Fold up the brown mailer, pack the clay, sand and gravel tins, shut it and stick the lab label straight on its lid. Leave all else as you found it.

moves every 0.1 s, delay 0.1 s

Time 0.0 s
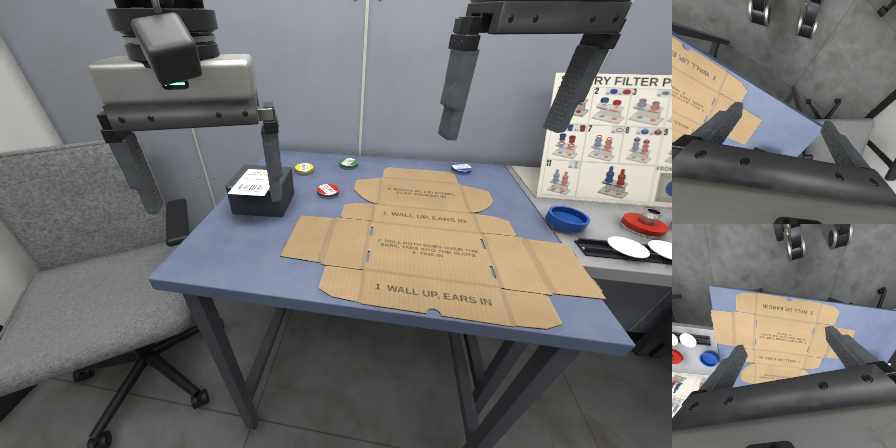C536 R542524324500600500402500480110e598485280 L470540314500600500402500480110e411497274 E489536

hold
R500498500 L500498500
R500494500e500494500 L500494500e500494500
R500488500e500487500 L500488500e500487500
R500483500e500482500 L500483500e500482500
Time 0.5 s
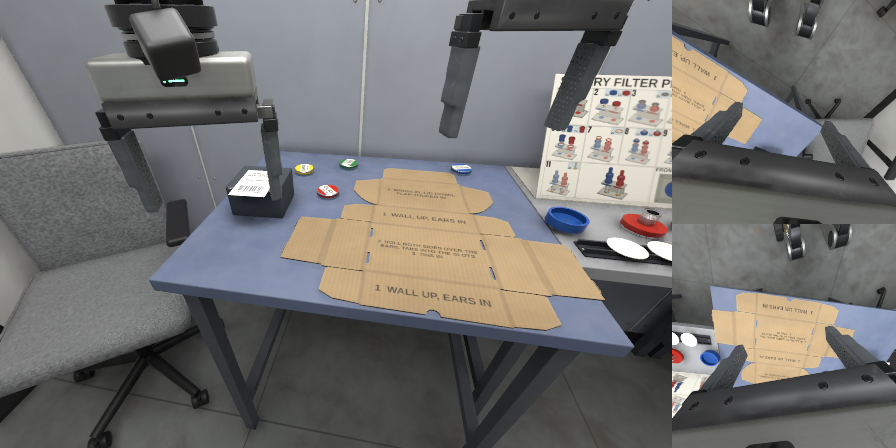C536 R543524324500600500402500480110e598485280 L470539315500600500402500480110e411497274 E489536

R500478500e499480500 L500478500e500480500
R500474500e499478500 L500474500e501478500
R500475500e499478500 L500475500e501477500
R500479500e500478500 L500478500e500478500
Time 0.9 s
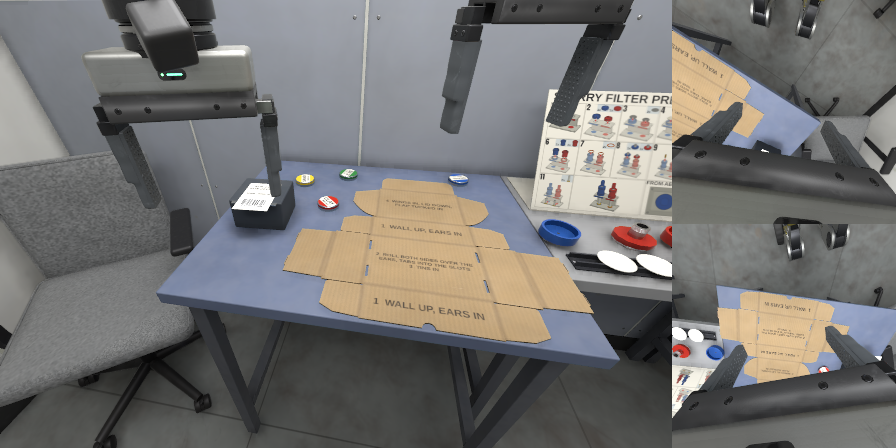C536 R543522324500600500402500480110e597485280 L470538315500600500402500480110e411496274 E489536

R500479500e500478500 L500479500e500479500
R500480500e500479500 L500480500e500479500
R500480500e500479500 L500480500e500480500
R500479500e500479500 L500479500e500479500
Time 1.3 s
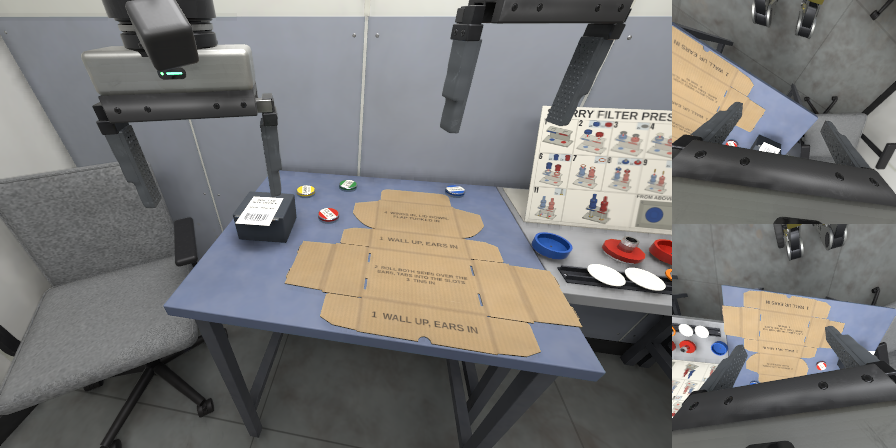C536 R543522324500600500402500480110e597486280 L470538315500600500402500480110e411497274 E489536

R500478500e500479500 L500479500e500479500
R500479500e500479500 L500479500e500479500
R500481500e500479500 L500480500e500480500
R500480500e500480500 L500480500e500480500
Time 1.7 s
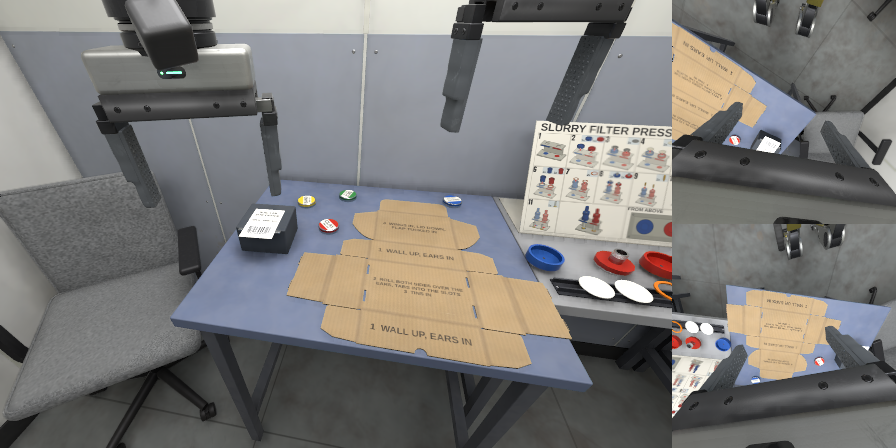C536 R543522324500600500402500480110e597485280 L470538315500600500402500480110e411496274 E489536

R500481500e500481500 L500481500e500480500
R500480500e500480500 L500481500e500480500
R500480500e500480500 L500480500e500480500
R500481500e500480500 L500481500e499481500
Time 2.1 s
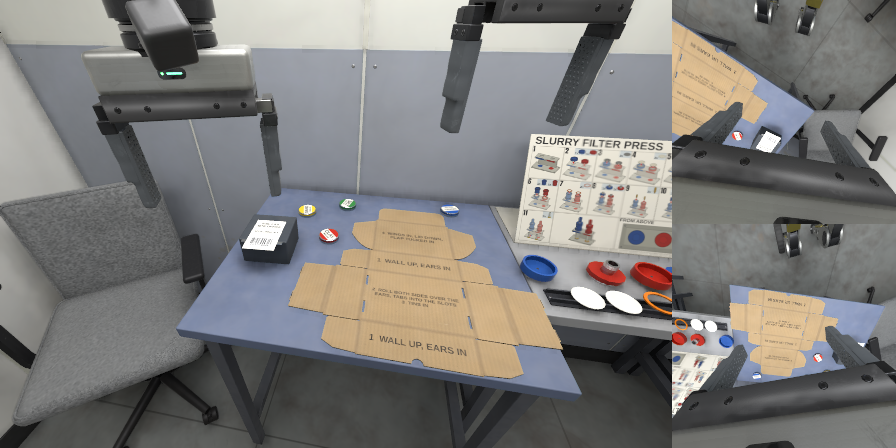C536 R543522324500600500402500480110e597485280 L470538315500600500402500480110e411496274 E489536

R500486500e502482501 L500485500e499482501
R500491500e502487501 L500491500e499487501
R500497500
hold
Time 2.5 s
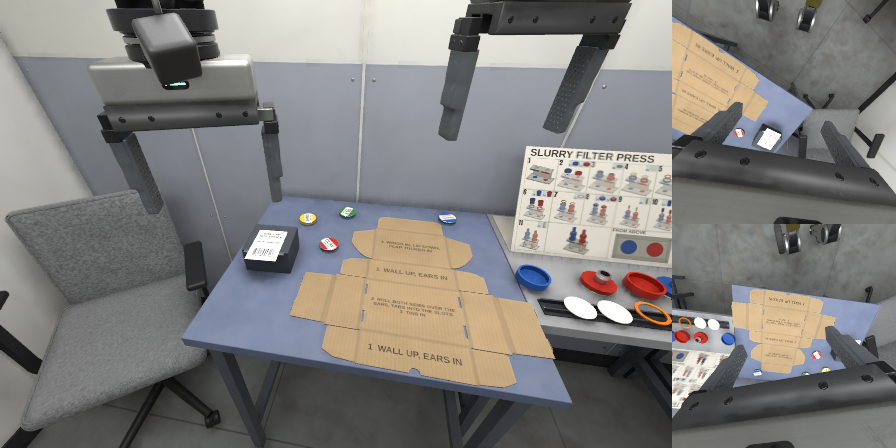C536 R543524324500600500402500480110e598485280 L470540314500600500402500480110e411497274 E489536

hold
L500499500
hold
B500500499
B500500493
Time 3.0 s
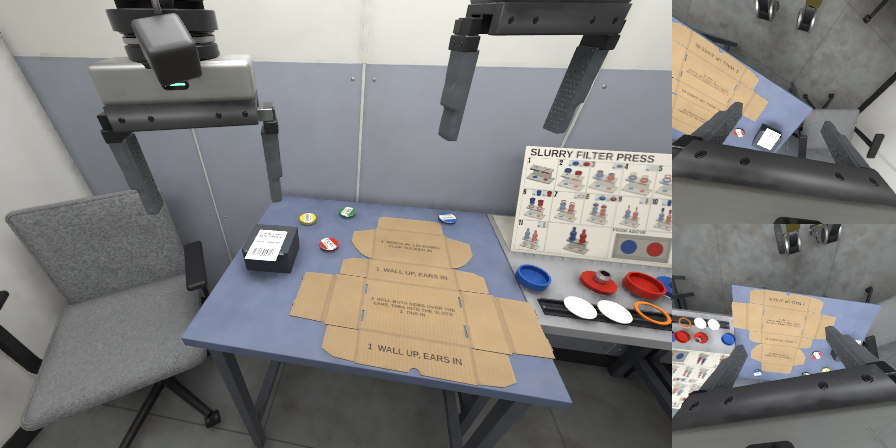C536 R543524324500600500402500480110e598485280 L470540314500600500402500480110e411497274 E489536

B500500484
B500500473
L501500500 B500500463
R501500500 B500500453
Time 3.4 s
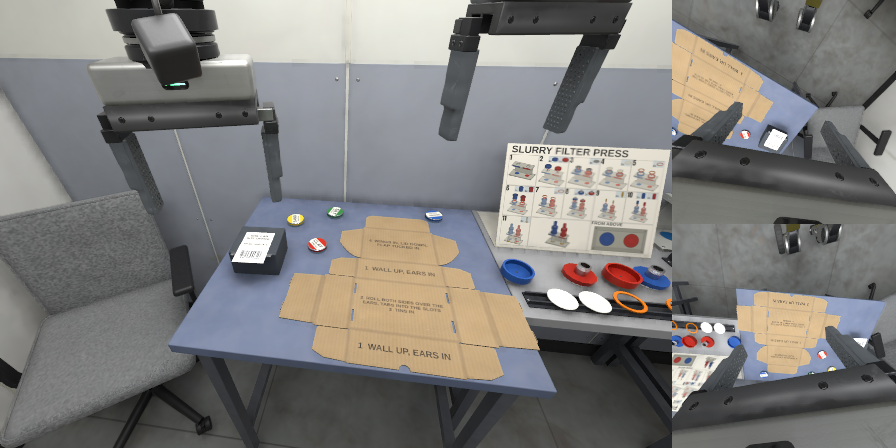C536 R543524324500600500402500480110e598485280 L470540314500600500402500480110e411497274 E489536

B500500445
B500500438
R501500499 L501499500 B500500432
B500500427
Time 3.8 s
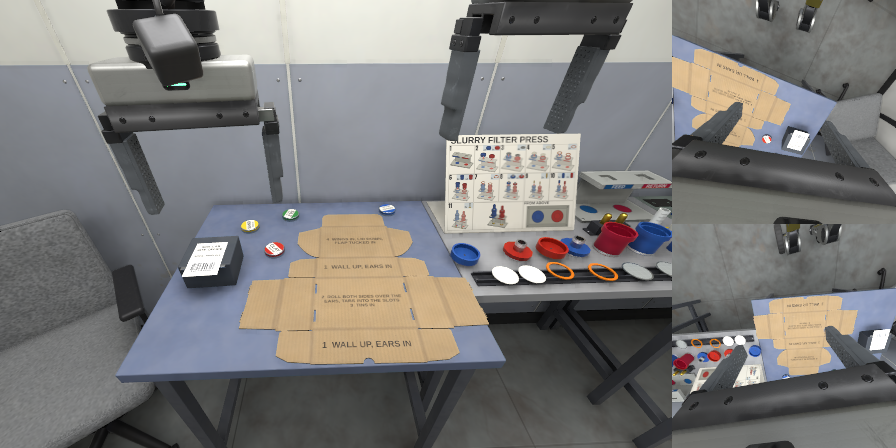C536 R543524324500600500402500480110e598485280 L470540315500600500402500480110e411497274 E489536

L501500500 B500500423
B500500421
R500499500 B500500420
B500500421
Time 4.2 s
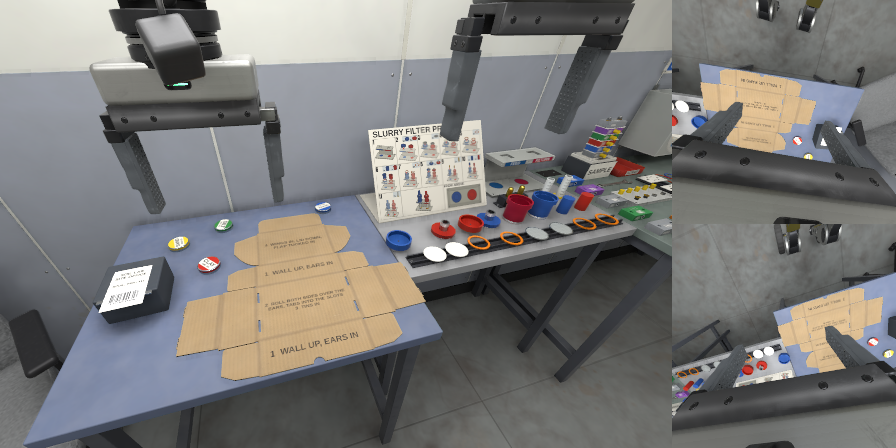C536 R543524323500600500402500480110e598485280 L470540315500600500402500480110e411497274 E489536

B500500423
R500500500 B500500426
B500500430
B500500436
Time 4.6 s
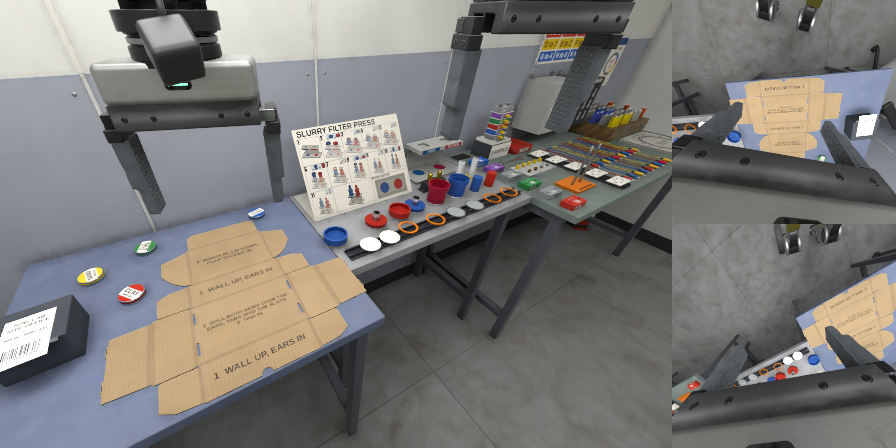C536 R543524323500600500402500480110e598485280 L470540315500600500402500480110e411497274 E489536

B500500443
B500500451
R499500500 L499500500 B500500460
B500500470
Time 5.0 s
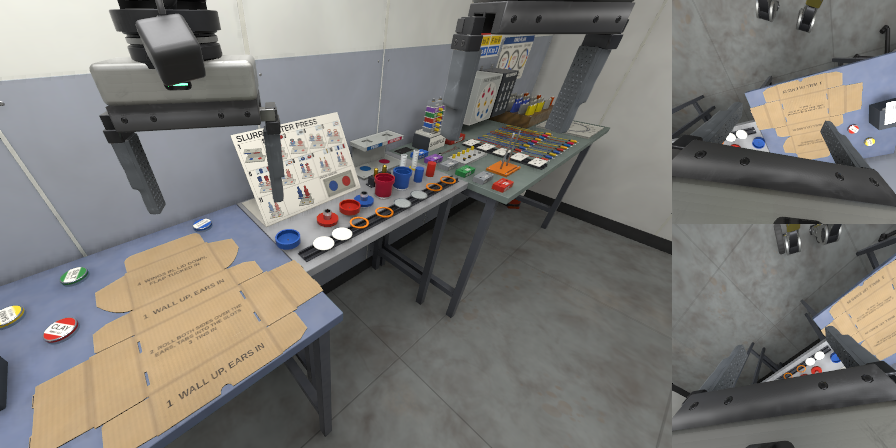C536 R543524324500600500402500480110e598485280 L470540315500600500402500480110e411497274 E489536

B500500480
R499500500 L499500500 B500500491
B506500498
B519500501
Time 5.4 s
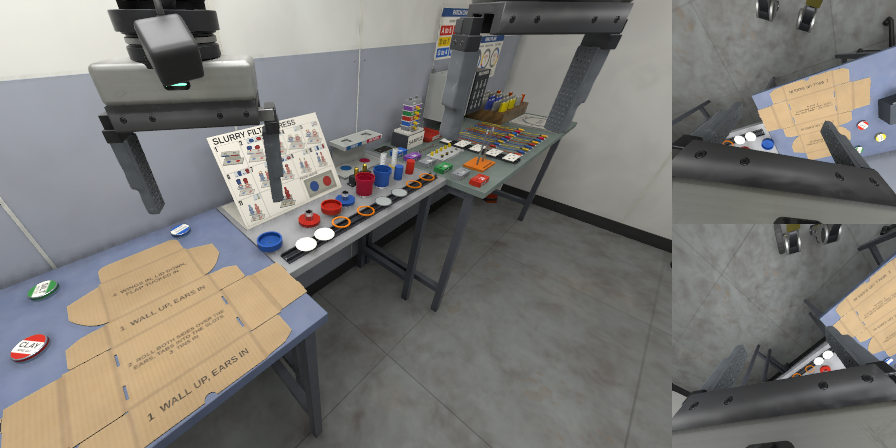C536 R543524324500600500402500480110e598485280 L470540315500600500402500480110e411497274 E489536

R499500502 B535500501
L499501503 B547500500
B553500500
B550500500
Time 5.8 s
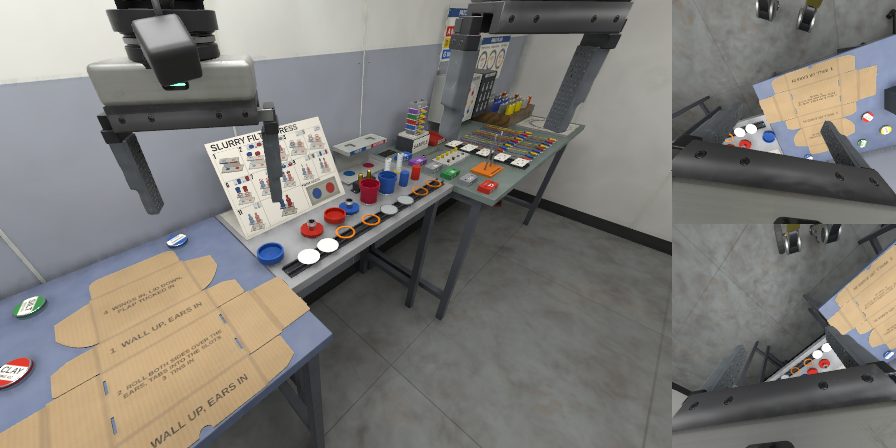C536 R543524324500600500402500480110e598485280 L470540314500600500402500480110e411497274 E489536

R500500500 B541500500
B527500500
B510500501
B500500508
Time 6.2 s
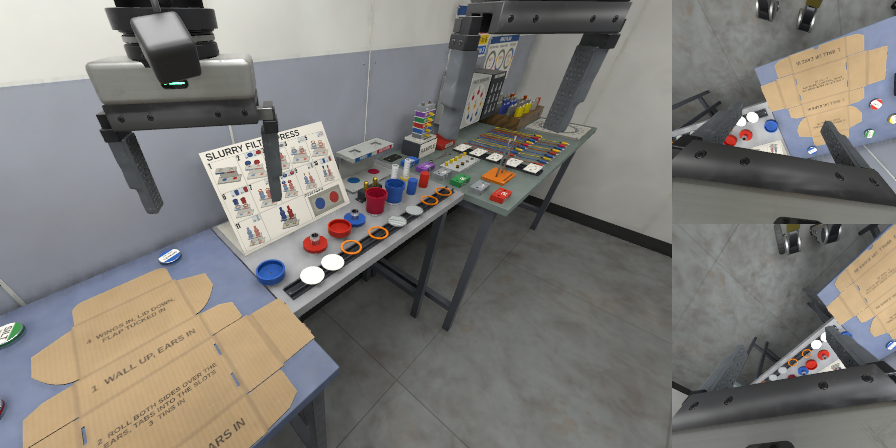C536 R543524324500600499402500480110e598485279 L470540314500600500402500480110e411497273 E489536

B497500522
L499500500 B499500537
R498501502 B500500549
B501500559
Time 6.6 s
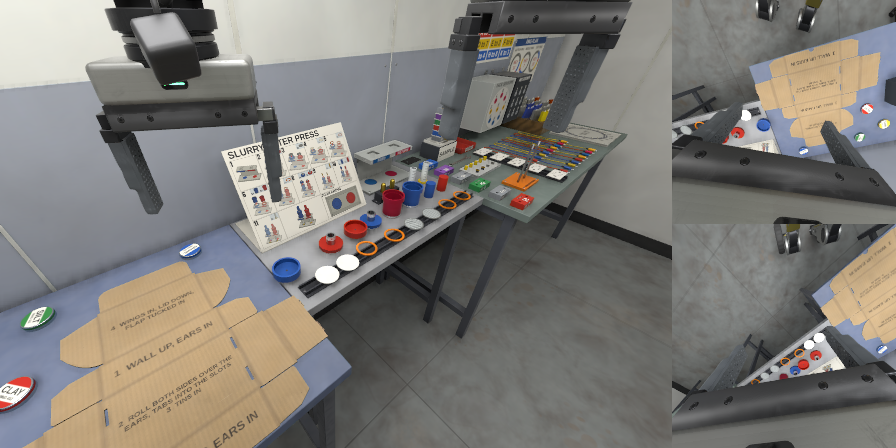C536 R542524324500600500402500480110e598485280 L469540314500600500402500480110e411497274 E489536

B501500567
R499500500 L499500499 B500500572
L499500500 B500500573
B500500571
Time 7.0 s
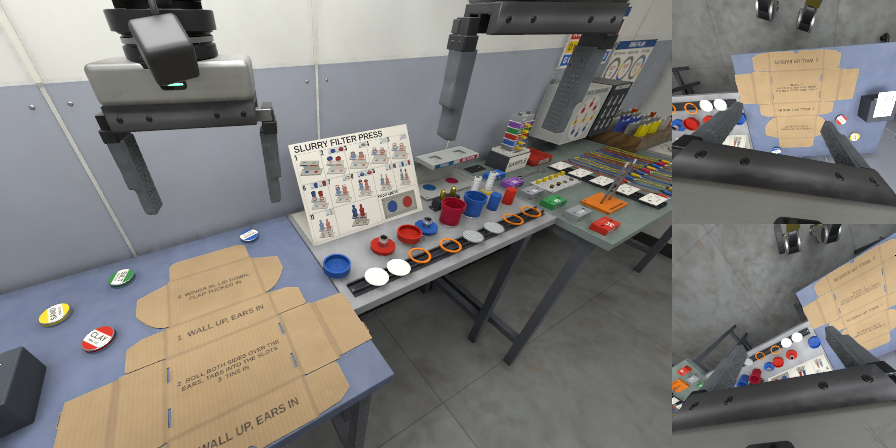C536 R542524324500600500402500480110e598485280 L469540314500600500402500480110e411497274 E489536

B500500566
B500500559
B500500548
B500500535
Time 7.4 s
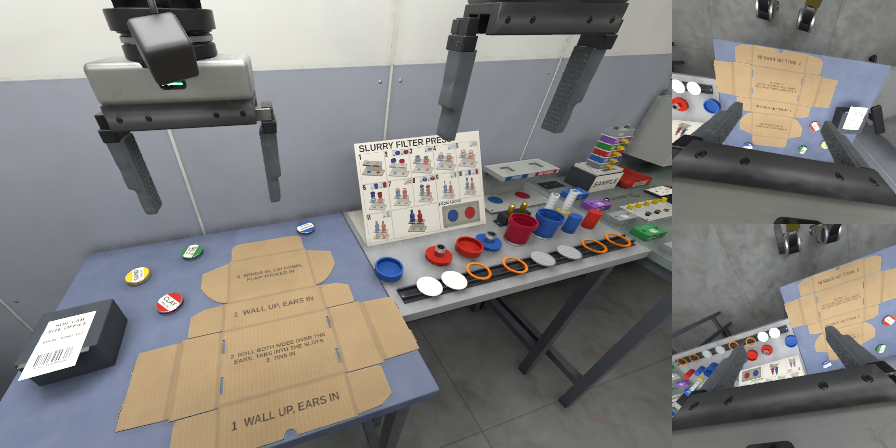C536 R542524324500600500402500480110e598485280 L469540314500600500402500480110e411497274 E489536

L501500500 B500500521
R502500499
L502500500
hold
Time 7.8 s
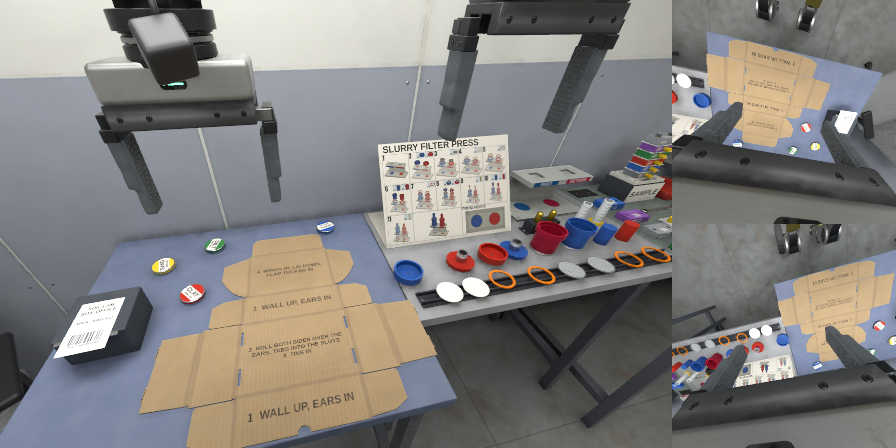C536 R542524324500600500402500480110e598485280 L470540314500600500402500480110e411497274 E489536

hold
hold
E503504
E515522
E531546
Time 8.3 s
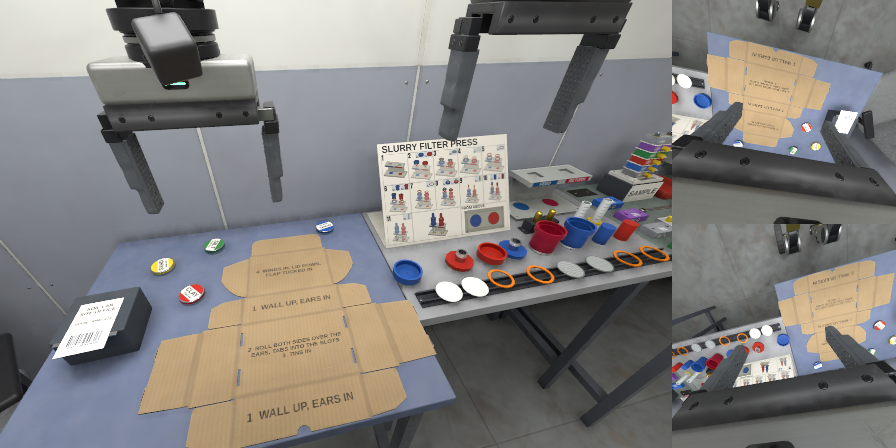C537 R543524323500600500402500480110e598485280 L470539315500600500402500480110e411497275 E489536

E542562
E540558
hold
hold
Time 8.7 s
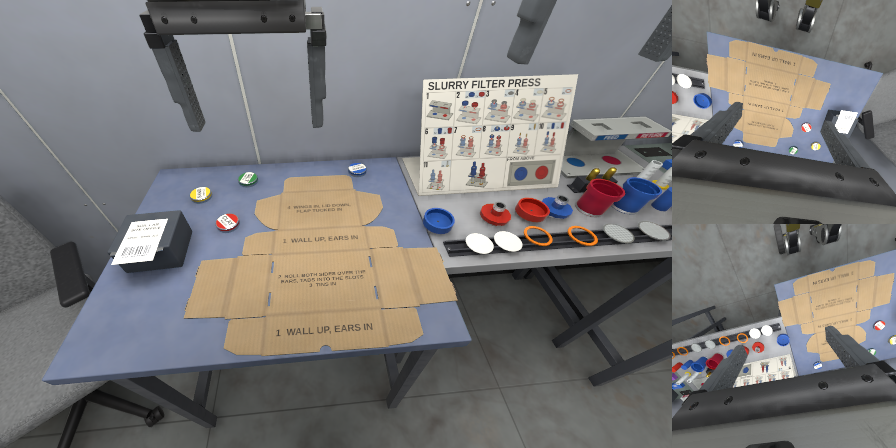C550 R557519318500600500400500496110e605481266 L484535321500600500400500496110e420492291 E499550

hold
hold
hold
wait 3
R502500500500501500500
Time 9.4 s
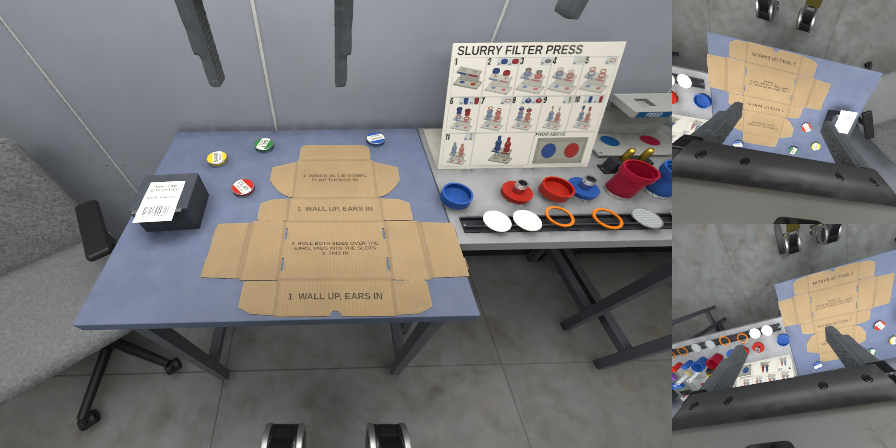C552 R560519317500600500400500499110e606480264 L487534322500600500400500499110e421491294 E500552

R506501501501503500500
R511502501501505500500
R516503501502506500500e507502490
R520503501502508500500e508502486
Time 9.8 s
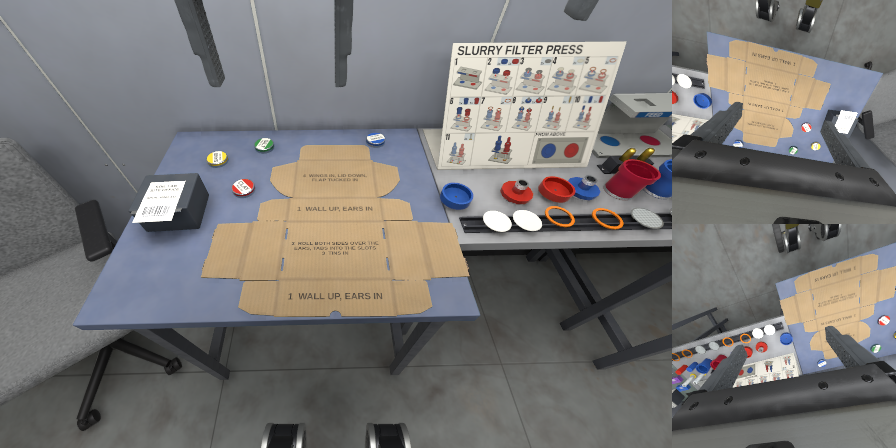C552 R564519317500600502400500505110e608481261 L487534322500600500400500499110e421491294 E500552

R524504500503511500500e510504485
R528507500503513501500e513506483
R532509499503514501500e514508481
R534512497503514502500e515511480
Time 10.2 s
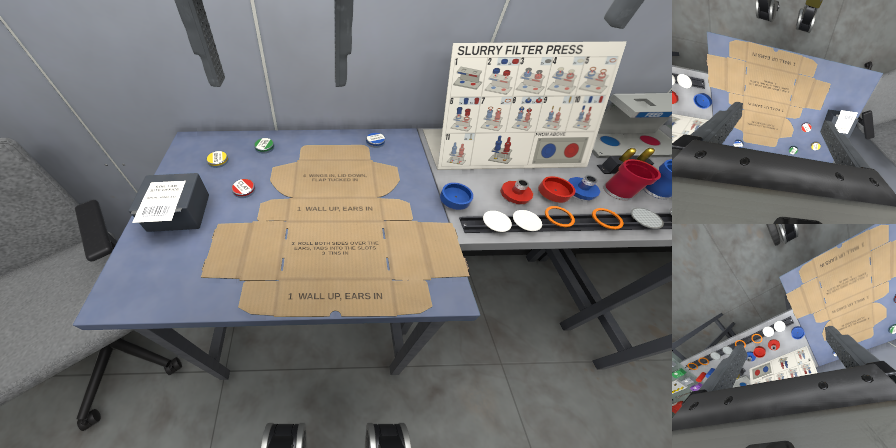C552 R576522318500600506403498524110e613483254 L487534322500600500400500499110e421491294 E500552

R535515496502515503500e516514479
R535518495502516503500e516517479
R534523494502516504500e516520479
R531527493502516505500e516523481
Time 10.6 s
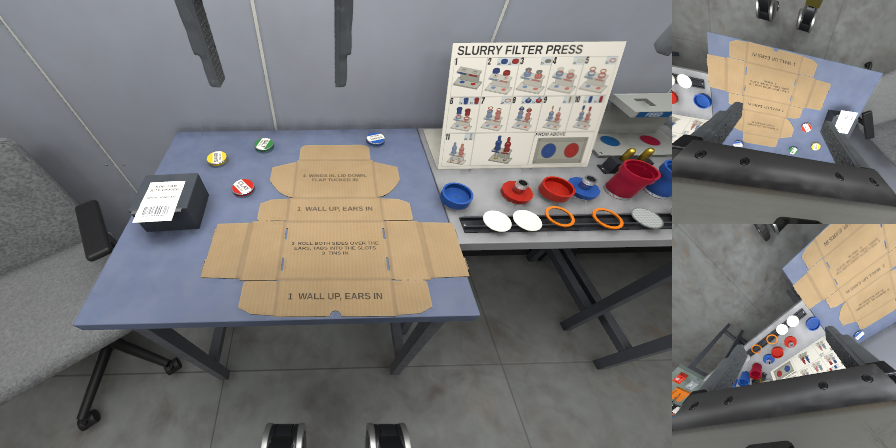C552 R591530316496599510411492545110e621491245 L487534322500600500400500499110e421491294 E500552

R526531493501515506500e516527482
R521535494500513506500e515530485
R514539495499512507500e514532488
R506542496499511508500e512534491
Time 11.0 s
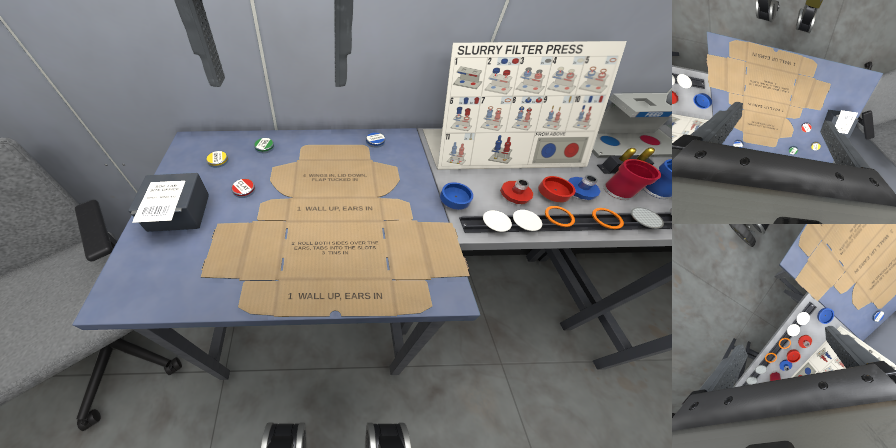C552 R601545313488599512424483563110e627504238 L487534322500600500400500499110e421491294 E500552

R498544498499509509500e510536495
R489545502500507509500e508537500
R483546505499505508500e507538504
R480550502497500505500e505539511
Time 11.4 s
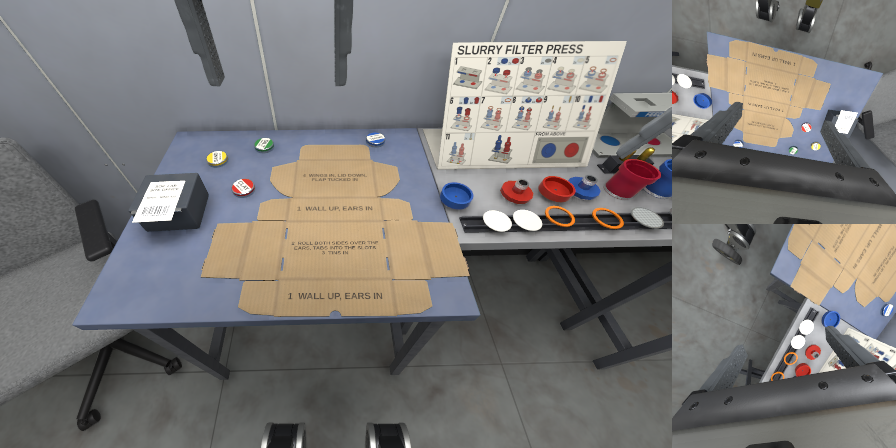C552 R597565314476596513434475571110e631520238 L487534322500600500400500499110e421491294 E500552

R479552498494493501500e502541516
R476550495493489498500e499538521
R471546495494487497500e495534524
R468541497496486496500e493531525
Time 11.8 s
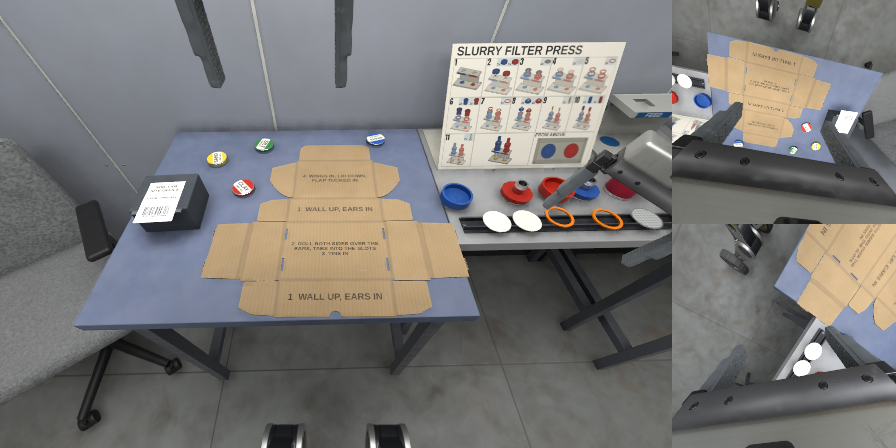C552 R586586312476597501425481563110e630537247 L486534322500600500400500499110e421491294 E500552

R466537496496485495500e490528528
R465531497497483495500e488524530
R466526498499483494500e487519530
R469522498500483493500e486515529
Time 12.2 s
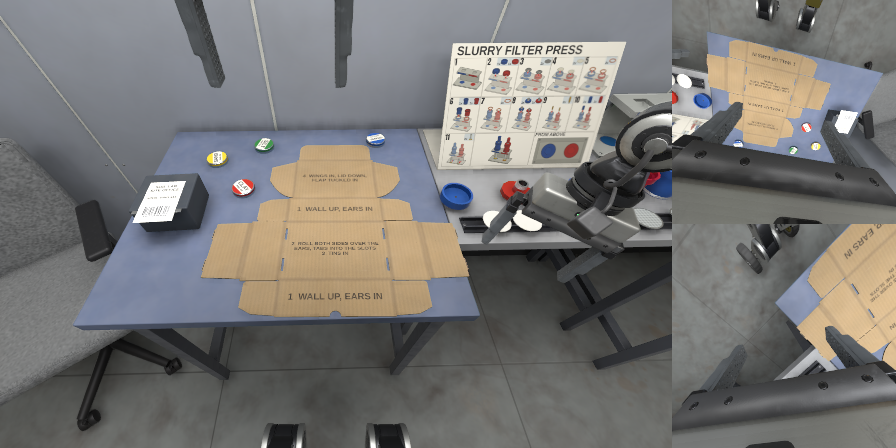C552 R571601311485599492410490543110e625547260 L487534322500600500400500499110e421491294 E500552

R471518498501484493500e485511528
R474514499502484493500e485509526
R476511500503485493500e486506524
R480509500503486494500e486503522
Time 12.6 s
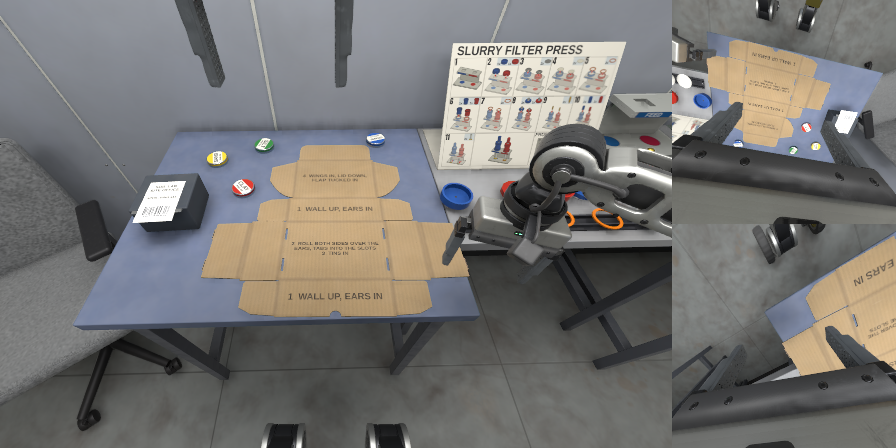C552 R560607310498600493402500520110e618552271 L487534322500600500400500499110e421491294 E500552

R483507500503488494500e488501519
R486506500503490495500e488501517
R488504501503491495500e491500514
R491503501502492496500e493499511
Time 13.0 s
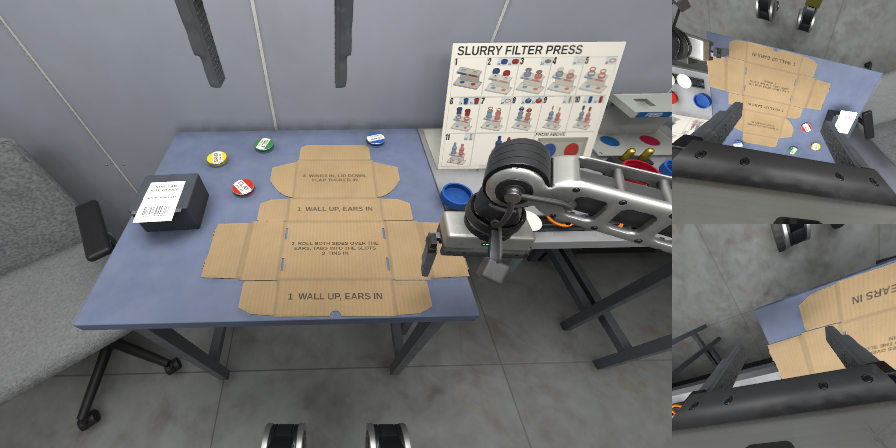C552 R553610310507600498400507504110e613552279 L487534322500600500400500499110e421491294 E500552

R494502500502494497500e494499508
R496501500501497498500
R498500500
R500500501500500500500
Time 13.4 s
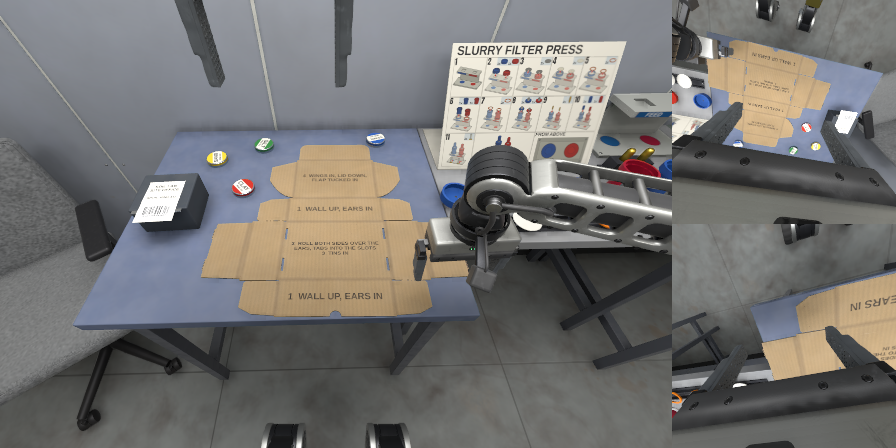C552 R551610310511599500401511499110e611552281 L487534322500600500400500499110e421491294 E500552

hold
R500500500
hold
R500507500500500500460 L496509499500500500460
R500523499500500500460 L488529496500500501460
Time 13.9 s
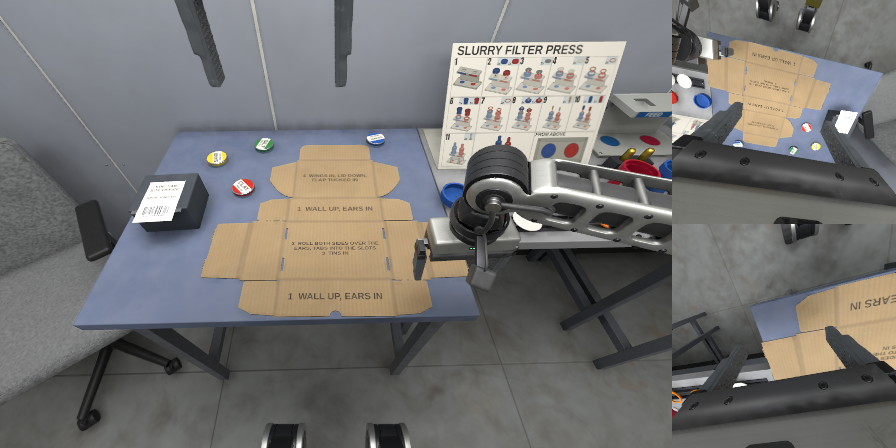C552 R551611311510599500401510499110e611552281 L486534322500600500400500499110e421491294 E500552

R500529499500499500460 L481544494500500502460
R500517500500499500460 L479549493500500502460
R500504500501500500460 L479549492500500501460e479519498
R500500500501501500463 L479549492500500501466e480518497
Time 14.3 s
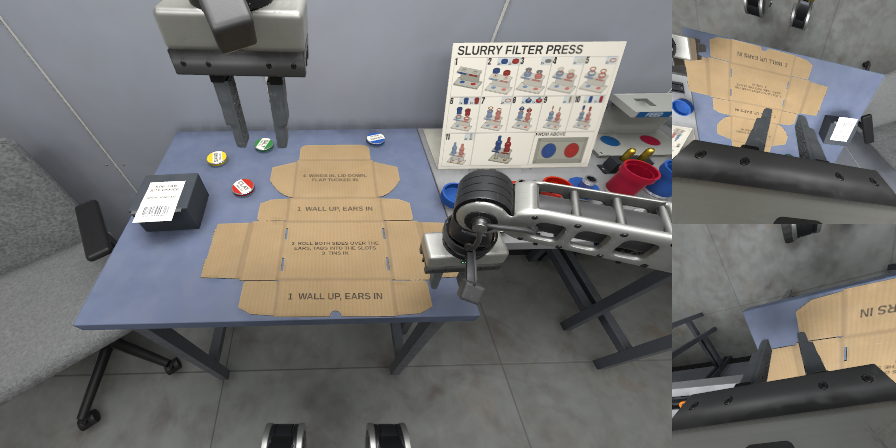C552 R551619310511599500401511498027e611555280 L478556319498600500400498499024e411501294 E500552

L479548492500500502500
L479548493500500502500
L479549493500500502500
L479549493500500502500
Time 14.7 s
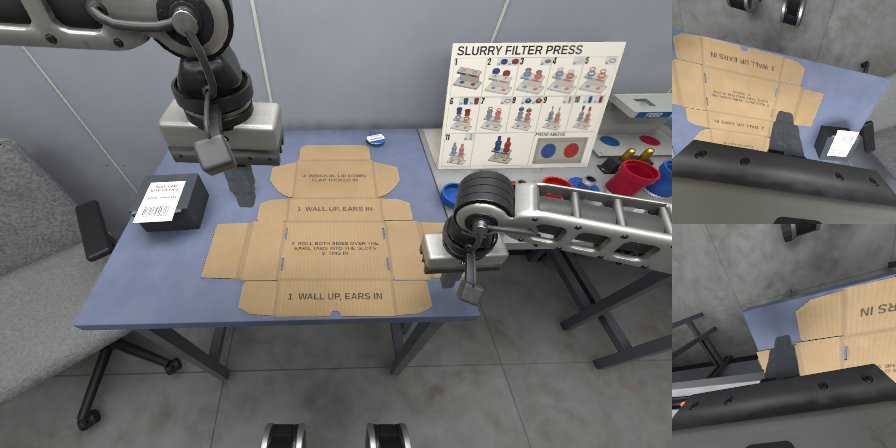C552 R551619310510599501401510499000e611555280 L468577315495600500400495499000e404510293 E500552

L479548493e488520496
L479548493500500502500
L479548492
L479548493500499502500
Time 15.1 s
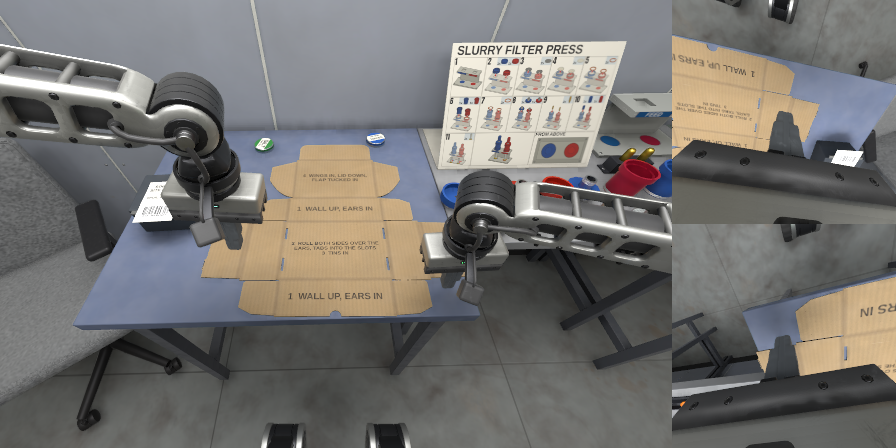C552 R551619310510599501401510499000e611555280 L459598312492600500400492499000e399520291 E500552

L479548493
L479548493500500502500
L483539494
L491519497
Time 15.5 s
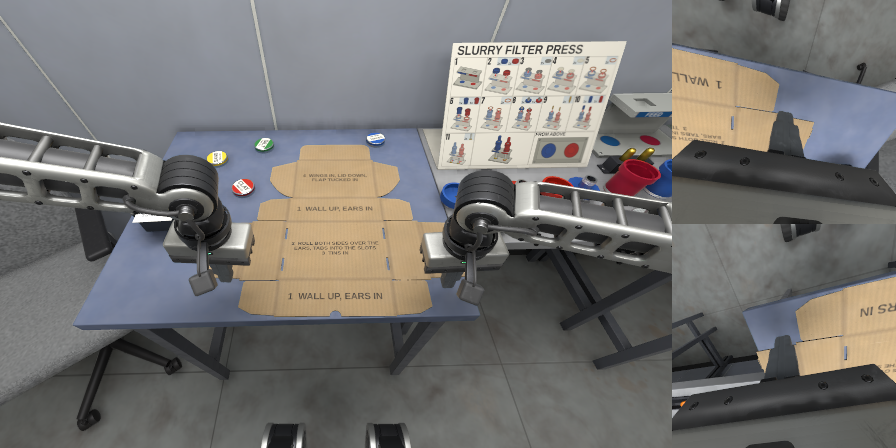C552 R551619310510599501401511499000e611555280 L451618309490599499401490498000e396529289 E500552

L498504499
hold
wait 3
L501499501
hold
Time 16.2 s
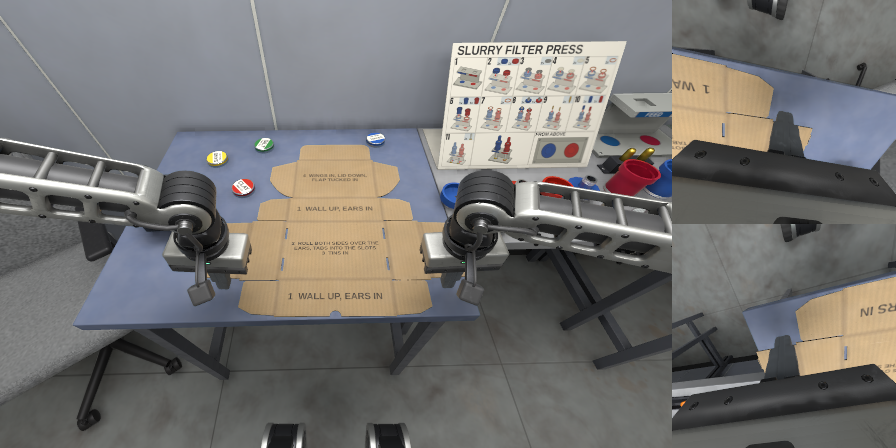C552 R551619310511599501401511499000e611555280 L450619309490599500401490498000e396530289 E500552

hold
hold
R498513500499499500500 L501514500e507505505
R496526500 L503527500
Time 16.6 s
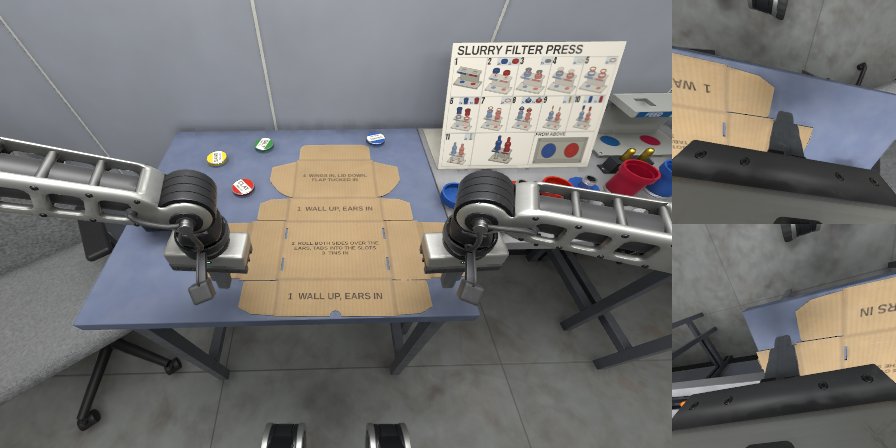C552 R551621311511599500401511498000e610556281 L451621309490599500401490498000e397531290 E500552

R496528500 L503529500
R497521500 L503522500
R499512500 L501512500
hold
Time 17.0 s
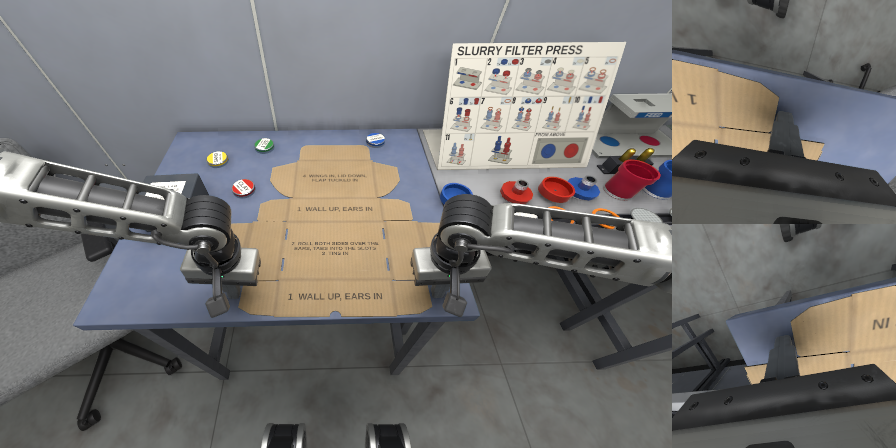C552 R550630311511599500401511498000e608560281 L452630309489599500401489498000e400536292 E500552

L500504500500500500500
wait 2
R498502500 L502503500
R496502500 L503502500
R494502500 L506502500
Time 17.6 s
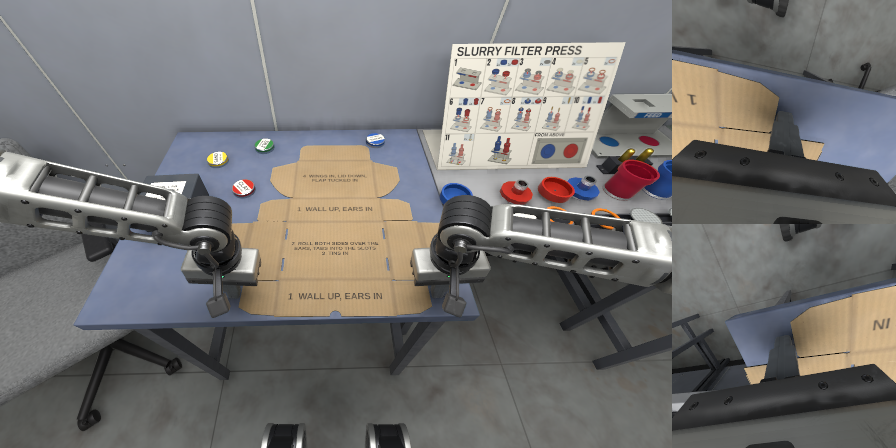C552 R550630311511599500401511498000e607560281 L452630309489599500401489498000e400536293 E500552

R491502500 L508502500
R493500500 L508501500
R496498500 L505498500
R495488500 L506489500
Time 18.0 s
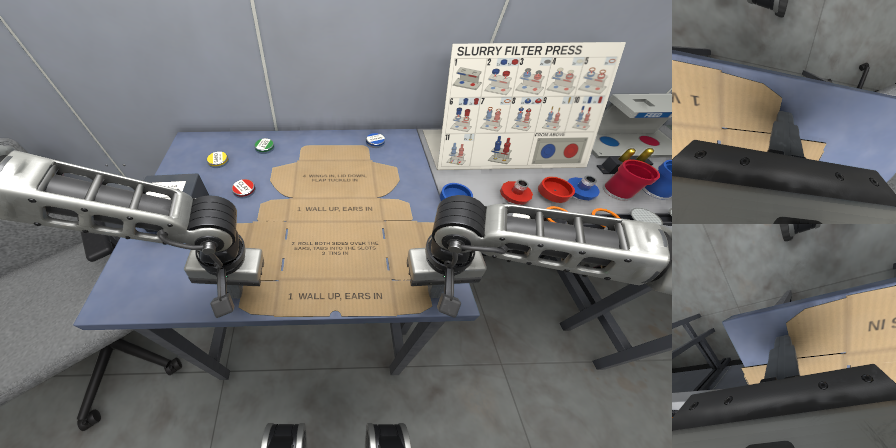C552 R548630310512599500401512498000e606560282 L453630309488599500401488498000e401536293 E500552

R493478500 L507478501
R488473500500500502500 L512473500
R487477500 L514477500
R498493500 L502493500
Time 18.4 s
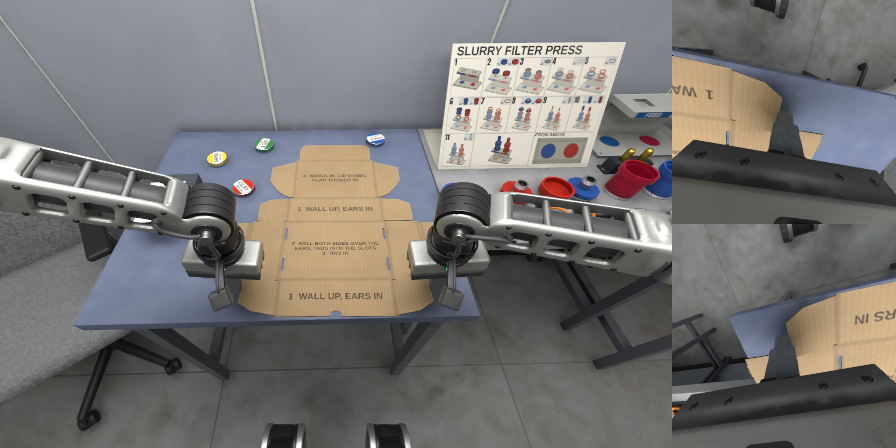C552 R546621310512599500401512499000e606558284 L455622309488599500401488498000e401531294 E500552

R511511500 L489510500
R512522500 L488522500
R505524500 L496524500
R497514500 L502514500
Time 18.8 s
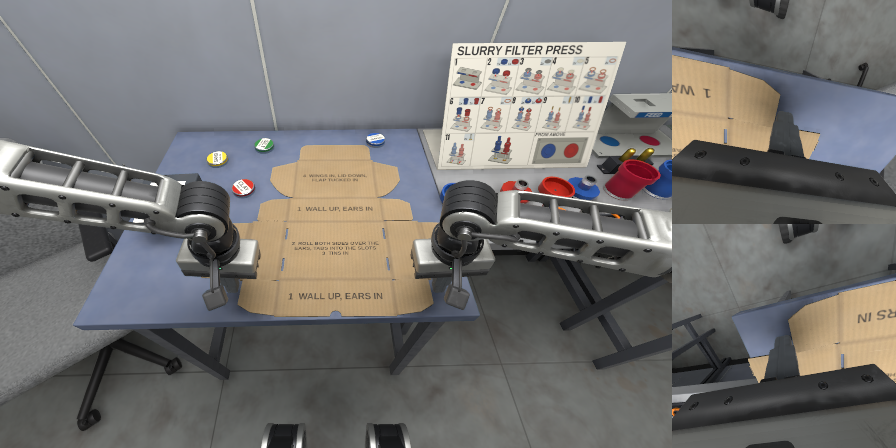C552 R549626310510599500401510498000e608559281 L452626309489599500401489498000e399535292 E500552

R494500500 L506500500
R492487500501500502500 L508487500500500498500e501490502
R489479500500500504500 L511480500500500496500e498486500
R484477500500500505500 L516477500500500495500e499489500
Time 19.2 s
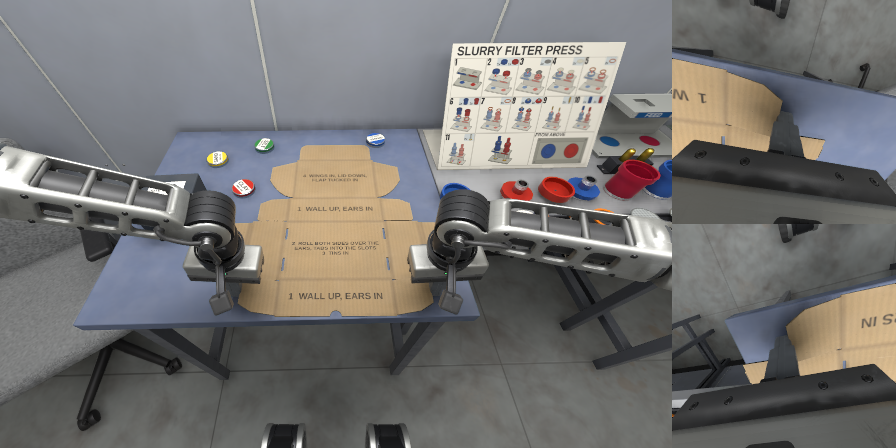C552 R547625310509600500400509498000e607558282 L454625309490600500400490498000e400532293 E500552

R481479500500500504500 L520479500500500496500
R478486500500500505500 L522485500500500495500
R476492500500500506500 L524492500500500494500
R470498499500500505500 L529498500500500495500
